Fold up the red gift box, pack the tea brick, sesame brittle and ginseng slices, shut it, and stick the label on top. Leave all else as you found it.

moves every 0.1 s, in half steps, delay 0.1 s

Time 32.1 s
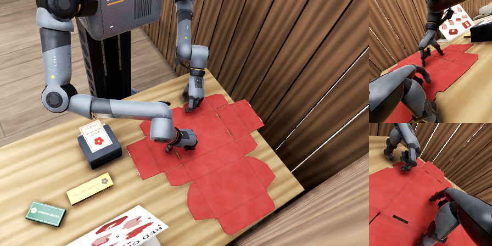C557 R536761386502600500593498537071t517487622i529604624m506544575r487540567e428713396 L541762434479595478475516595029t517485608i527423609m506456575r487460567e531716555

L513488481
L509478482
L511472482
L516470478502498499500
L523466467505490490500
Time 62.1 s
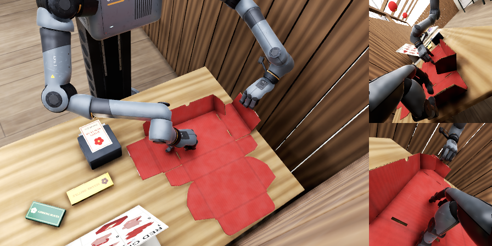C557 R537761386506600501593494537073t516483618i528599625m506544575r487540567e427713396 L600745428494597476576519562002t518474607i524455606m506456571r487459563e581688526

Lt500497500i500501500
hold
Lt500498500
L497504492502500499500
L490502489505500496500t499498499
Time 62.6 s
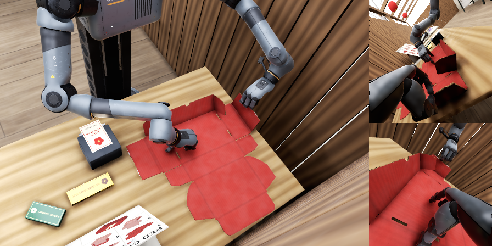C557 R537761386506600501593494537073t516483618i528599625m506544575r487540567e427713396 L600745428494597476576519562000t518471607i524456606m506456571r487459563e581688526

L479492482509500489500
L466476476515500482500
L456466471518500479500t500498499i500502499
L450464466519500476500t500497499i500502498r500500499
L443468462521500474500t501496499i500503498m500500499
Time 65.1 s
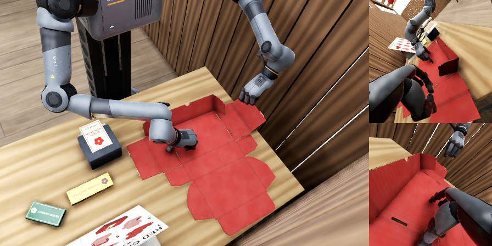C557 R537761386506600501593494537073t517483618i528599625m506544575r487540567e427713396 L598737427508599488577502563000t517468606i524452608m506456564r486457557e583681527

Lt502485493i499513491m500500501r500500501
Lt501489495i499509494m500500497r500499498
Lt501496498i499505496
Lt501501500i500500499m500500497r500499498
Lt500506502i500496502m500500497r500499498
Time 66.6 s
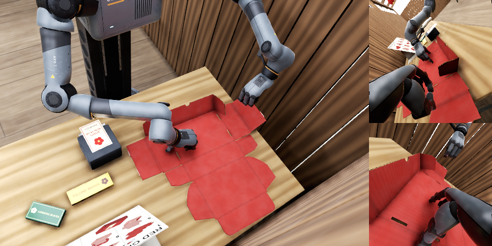C557 R537761386506600501593494537073t517483618i528599625m506544575r487540567e427713396 L598737427508599488577502563000t517463608i524449609m506457575r487460567e583681527

Lt501496498i500505497m500500499r500500499
Lt502490494i499511493m500500497r500500497
Lt502490494i499511493
Lt501495497i499505497m500500497r500500497
Lt501500500i500500499m500500497r500500497
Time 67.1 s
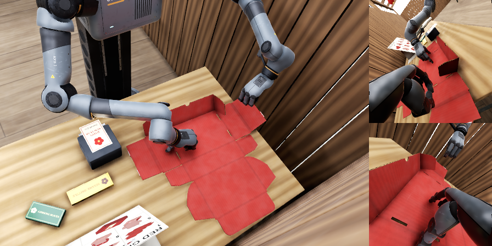C557 R537761386506600501593494537073t517483618i528599625m506544575r487540567e427713396 L598737427508599488577502563000t516459607i524451608m506457573r487460564e583681527

Lm500500497r500500497
Lm500500497r500500497
Lr500499498
Lr500499500
hold
Lt500502500i500498500m500500501r500500501
L503502497t500511502i501487502m500500503r500500503
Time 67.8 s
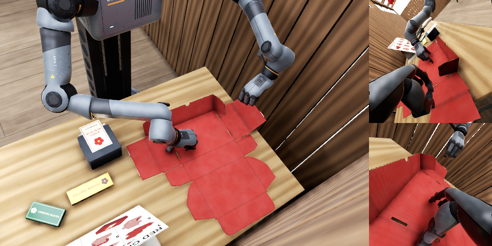C557 R537761386506600501593494537073t517483618i528599625m506544575r487540567e427713396 L598737427508599488577502563000t516460607i524449608m506457568r487459561e583681527

Lt500522501i502479501m500500506r500501505
L502502495t500522501i502477501m500500506r500501505
Li501484499
Lt501507499
L508490497
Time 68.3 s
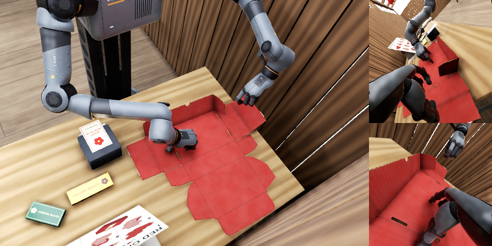C557 R537761386506600501593494537073t517483618i528599625m506544575r487540567e427713396 L598737427508599488577502563028t516484608i527423609m506457575r487460566e583681527

L516464503t501500499i500500501
L523462505498496501500i500501500
L525490506497488503500e501484515
L530520507495482504500
L529542505493478504500
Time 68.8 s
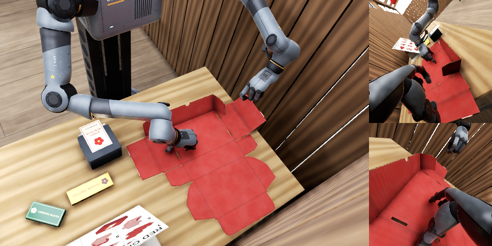C557 R537761386506600501593494537073t516483618i528599625m506544575r487540567e427713396 L602731429508599486574504568028t518484608i527423609m506457575r487460566e584678530

L528552503493476504500
L528554503495478504500
L528552503494478502500
L528552503492478503500
L528554503492476503500
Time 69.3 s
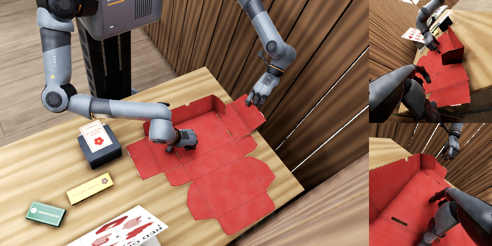C557 R537761386506600501593494537073t517483618i528599625m506544575r487540567e427713396 L609742431508598482560510580028t518484608i527423609m506457575r487460566e581682533

L527554504493476504500
L522558501494482502500
L515562499496492501500
L508554497
L503528497
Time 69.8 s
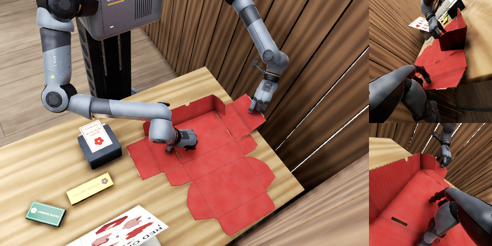C557 R537761387506600501593494537073t517483618i528599625m506544575r487540567e427713396 L615758432508597478545516588028t518484608i527423609m506457575r487460566e578691533

L501510496
L501504497502498499500
hold
Li500499500
hold
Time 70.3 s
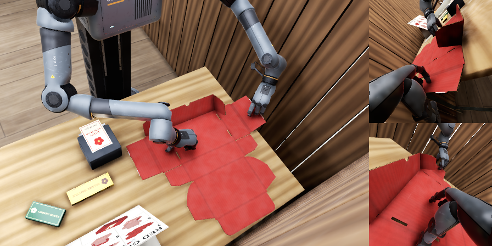C557 R537761386506600501593494537073t516483618i528599625m506544575r487540567e427713396 L614760432509597478544516588028t518484608i527423609m506457575r487460566e577691533

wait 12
L501512496
L496518495
L489516491i500501500
L485506488500502500500e501496502
L482494485500508500500i500501501e506492498
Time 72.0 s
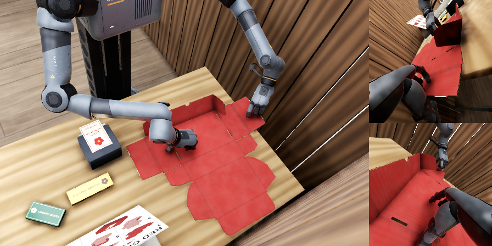C557 R537761387506600501593494537073t517483618i528599625m506544575r487540567e427713396 L613762432509597478544516588028t518484608i527422608m506457575r487460566e577692533

L482484485500516500500
L478476486500522500500
L474466486500526500500
L465462484503528501500
L463462483503528501500i500499499
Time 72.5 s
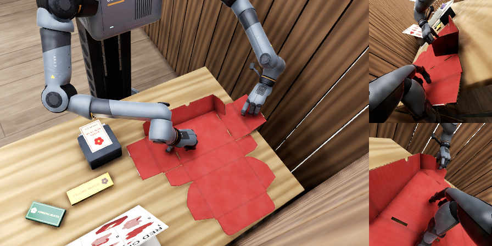C557 R537761387506600501593494537073t517483618i528599625m506544575r487540567e427714396 L606755429505597476559516579028t518484608i527423609m506457575r487460566e579689531

L474466486501524504500
L487474494500522506500
L494476496501520508500t500501500
L497480497503518508500
L499488496501512504500t499501500
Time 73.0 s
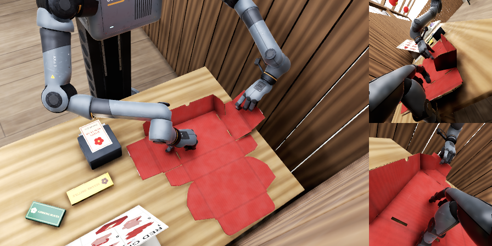C557 R537761387506600501593494537073t517483618i528599625m506544575r487540567e427714396 L600747427497597476573518566029t518485608i527422608m506457575r487460566e580688528

L501498496501504502500
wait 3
Lt500499500
L503504497t501500500i500501500
Li499505500
hold
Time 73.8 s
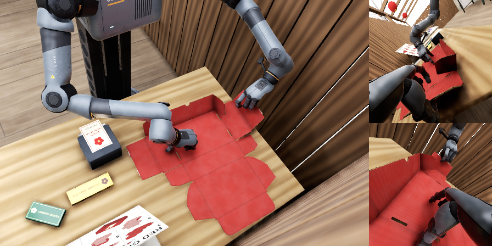C557 R537761387506600501593494537073t517483618i528599625m506544575r487540567e427714396 L599745428494597476576519562029t517485608i527424609m506457575r487460566e581688526

Li500505500
Li500505501
hold
Li500505500
Li500505500
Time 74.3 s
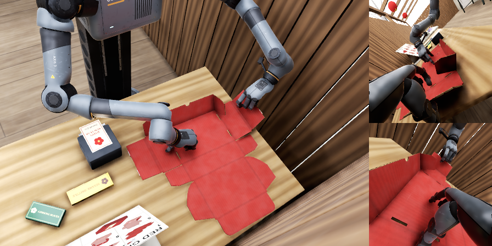C557 R537761387506600501593494537073t517483618i528599625m506544575r487540567e427714396 L599745428494597477576519562025t518485608i526431609m506457575r487460566e581688526

Li500505500
Li500505500
Li500505500
Li500505500
Li500505500
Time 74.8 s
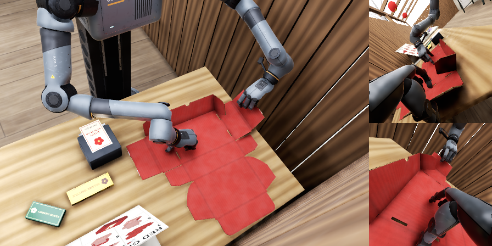C557 R537761387506600501593494537073t517483618i528599625m506544575r487540567e427714396 L599745428494597477576519562021t518486608i525439609m506457575r487460566e581688526

Li500505500
Li500505500
Li500505500
Li500506500
Lt500496500i500502498m500500499
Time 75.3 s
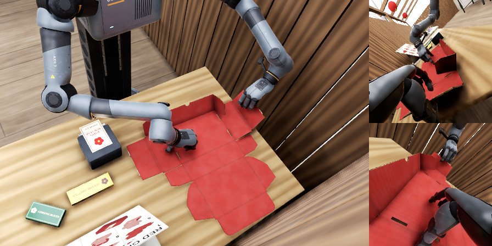C557 R537761387506600501593494537073t517483618i528599625m506544575r487540567e427714396 L599745428494597477576519562017t518486608i525446609m506457575r487460566e581688526

Lt500490499i500506495m500500497r500499498
Lt500485497i499509492r500500497
Lt501485496i499510492m500500497r500500497
Lt501489496i499508495m500500497r500500497
Lt501486495i499511496m500500497r500500497
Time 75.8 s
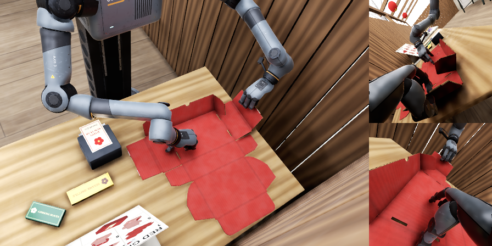C557 R537761387506600501593494537073t517483618i528599625m506544575r487540567e427714396 L599745428494597477576519562000t518471606i524455603m506457571r487460563e581688526

Li499512495m500500497r500500497
Lt501486494i499512493m500500497r500500497
L499502490503500497500t502485492i499512491m500500497
L491500486506500494500i499512490m500500497r500499498
L478488480511500488500
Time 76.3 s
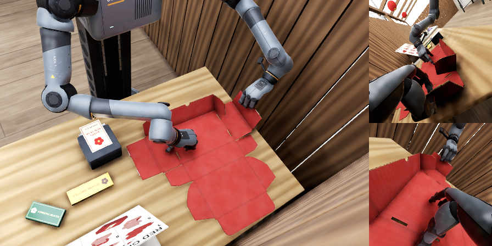C557 R537761387506600501593494537073t516483618i528599625m506544575r487540567e427714396 L598745427496597478576518562000t518470609i524456606m506456567r487460559e581688526

L465472472515500482500m500499498r500499498
L455464467518498477500
L450464464521498476500
L444470460521500476500t502486492m500499499r500499499e516476465
L436476456521500474500
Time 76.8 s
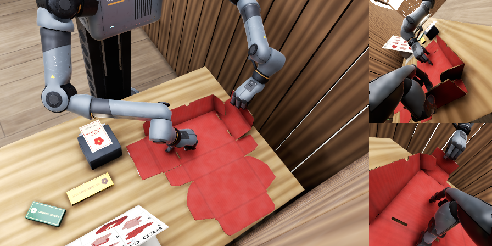C557 R537761387506600501593494537073t516483618i528599625m506544575r487540567e427714396 L588737422514599493577494564000t517470608i524456606m506455564r487458557e584682524

L436486456519500475500
L439498457518500479500
L452506464516500484500
L467510471511500488500i499513488
L506504494499500503500
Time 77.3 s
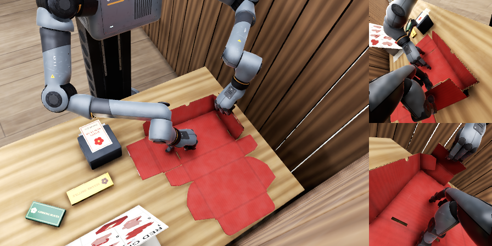C557 R537761387506600501593494537073t516483618i528599625m506544575r487540567e427713396 L573734414533594509573468560000t517470608i524455607m506455564r486457556e586682510

L551496521487500517500
L588500540481500525500
L601508548480500528500
L596520546480500528500
L585528539479500526500
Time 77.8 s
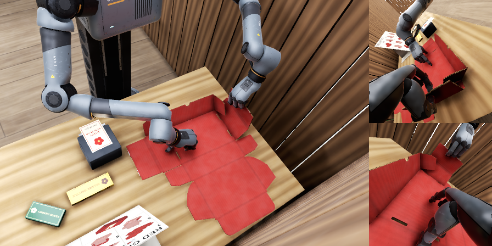C557 R537761386506600501593494537073t516483618i528600625m506544575r487540567e427713396 L589734422518598496577489563000t517470608i524455606m506455564r486457556e585679521

L559522524487500517500
L530510509
L512500498500500500500
hold
hold
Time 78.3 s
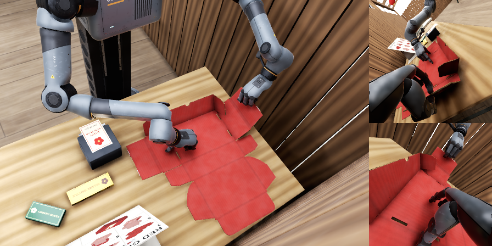C557 R537761386505600501593494537073t517483618i528600625m506544575r487540567e427713396 L597738426507599487577503563000t517471609i524455606m506455564r486457556e584680527

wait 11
Rt500500501
hold
hold
hold
Rt500501500 Lt502490496i499510492
L509496497t501498499i500503498
Lt500501500i500499500
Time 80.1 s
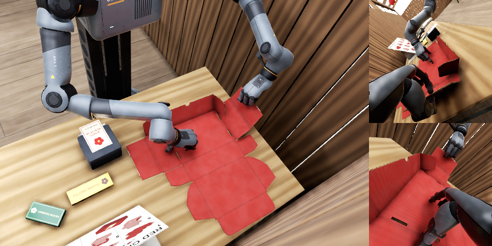C557 R537761386505600501593495537073t516482619i528600625m506544575r487540567e427713396 L597738426507599487577503563000t517471610i524455606m506455564r486457556e584680527

L508496497t500501499
Lt500502499i500498500
L505496496t500502499i500498501
L513468494t500505499i501491501m500501503r500501503
L523438486503498501500t500508500i502482502m500500506r500502506
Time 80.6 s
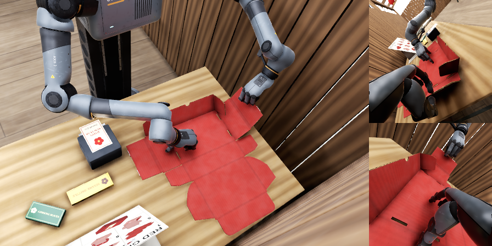C557 R537761386505600501593494537073t516482618i528600625m506544575r487540567e427713396 L599734427508599487577502564006t517475609i524450607m506455564r486458557e584679527

L529438456502496506500t500510500i502479501m500500506r500502508
L531456424501496508500t500513506i502480501m500500506
L527470406501494508500t500509504i501487501m500501505r500500504
L526474402500494506500t500503501m500501504
L527480404501494508500t500498497i500497500r500500502e500492394
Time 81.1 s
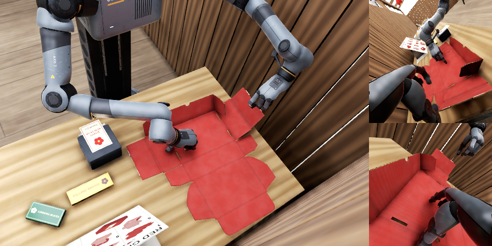C557 R537761386505600501593494537073t516482618i528600625m506544575r487540567e427713396 L605722411503599488575506566032t517489613i527424609m506456573r487460565e587679512

L528494408501492508500t500496495
L522536433501492508500m500500501
L512578462501492508500
L507602485500492506500
L506604494500492506500
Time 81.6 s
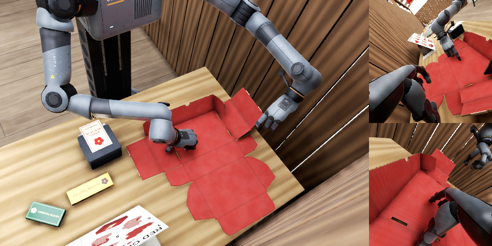C557 R537761386505600501593494537073t516483618i528600625m506544575r487540567e427713396 L609732395495599488569512571029t517485608i527423609m506456575r487460567e583682488

Rt501501501 L505606496498494507500
L504602494498494507500
L504604494500496506500
L504596494501496504500
L502562495
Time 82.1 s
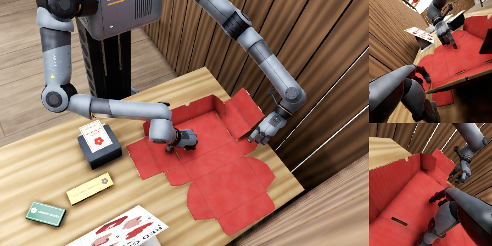C557 R537761386505600501593495537073t516482619i528600625m506544575r487540567e427713396 L609758395489599487565517575029t517485608i527423609m506456575r487460567e575688476

L503524497
hold
hold
hold
hold
hold
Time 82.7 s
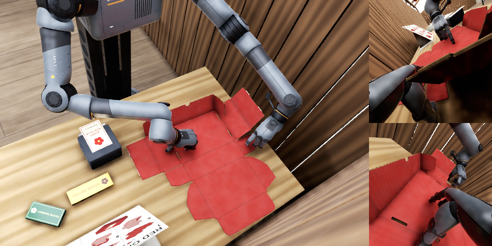C557 R537761386505600501593495537073t517482619i528600625m506544575r487540567e427713396 L609761395490599488564516575029t517485608i527423609m506456575r487460567e574689475

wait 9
L503506497
L503514497
L506518494
L513516494499500498500
L503518497501500497500e477478451
L496518499e483486463
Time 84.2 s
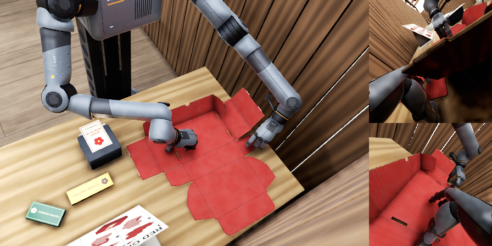C557 R537761386505600501593495537073t517482619i528600625m506544575r487540567e427713396 L610764395491599487564516575029t517485608i527423609m506456575r487460567e571684466

L491512499503502501500e492494482
Rt500501500 L508504497500500500500e505506509
Lt501500500e506508513
Lt501500500
hold
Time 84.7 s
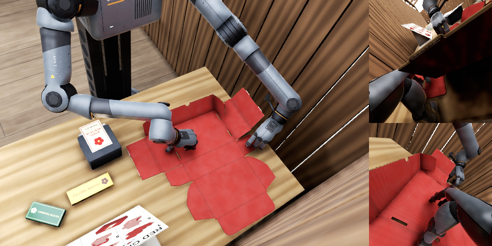C557 R537761386505600501593494537073t516483618i528600625m506544575r487540567e427713396 L610764395491599487565515575029t517485608i527423609m506456575r487460567e570684465

hold
hold
L500504494e505518521
L497504492t500501500e511534539
Le507524532
L499506496
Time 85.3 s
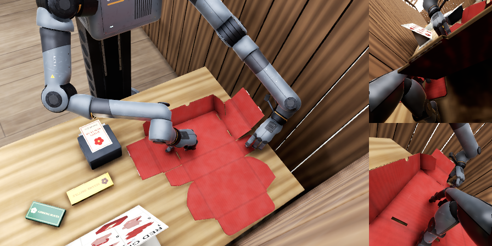C557 R537761386506600501593494537073t516483618i528600625m506544575r487540567e427713397 L610764395491599487565515575029t517485608i527423609m506456575r487460567e571687469

hold
hold
Lt500499500
Rt501500501
hold
hold
Lt500501500
hold
hold
L503504497
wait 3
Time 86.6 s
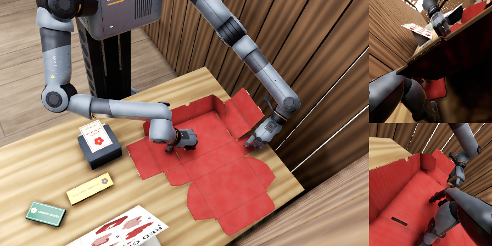C557 R537761386505600501593495537073t516482619i528600625m506544575r487540567e427713396 L609764395491599487565516575029t517485608i527423609m506456575r487460567e572689471

hold
L502498495
L503490497
L510488503503500501500
L516490509503500503500
L514494504
L506502498501500502500
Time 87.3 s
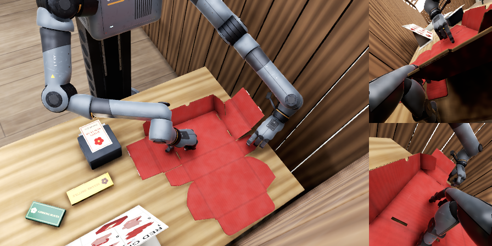C557 R537761386505600501593495537073t516482619i528600625m506544575r487540567e427713396 L611761396490599488564515575029t517485608i527423609m506456575r487460567e573689473

hold
hold
hold
hold
L503514497e491484473
L501520497e486478465
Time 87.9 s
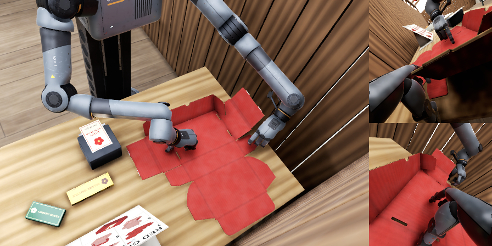C557 R537761386505600501593495537073t516482619i528600625m506544575r487540567e427713396 L611761396490599488564516575029t517485608i527423609m506456575r487460567e573688472

hold
hold
hold
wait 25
L502504495500500500500
Rt500501501 L502504493496500495500e511540545
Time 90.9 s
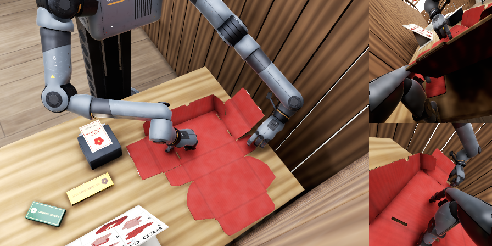C557 R537761386505600501593495537073t516482619i528600625m506544575r487540567e427713396 L611762396490599488564516575029t517485608i527423609m506456575r487460567e571685467

L496502493493500492500e516564583
Rt500501500 L492502496492500490500e513554580
L492500494494502494500
hold
hold
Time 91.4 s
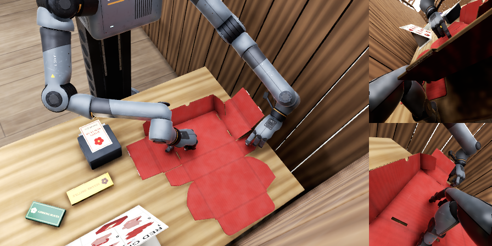C557 R537761387505600501593495537073t516482618i528600625m506544575r487540567e427713396 L610762396496599483566515574029t517485608i527423609m506456575r487460567e574695481

L503506497
hold
hold
L501506496
L501512496
